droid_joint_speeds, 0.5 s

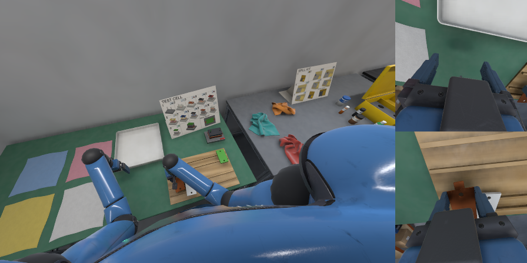R joints -40 4 98 2 -104 37, 360 27 850, -5 0 -100, 6 -100 0, 56. L joints 17 9 102 0 -111 -18, 465 336 907, 0 0 -100, -1 -100 0, 94. Torso joints 741. Base. Head -17 54. Camera 100 -21 1657, 55 -17 -81, -30 -95 0

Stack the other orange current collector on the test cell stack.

[0.07, 0.00, 0.05, 0.00, -0.04, -0.17, 0.44, 0.00, 0.00, 0.00, 0.00, 0.00, 0.00, 0.00, 0.000, 0.000, 0.000, 0.000, 0.00, 0.00]
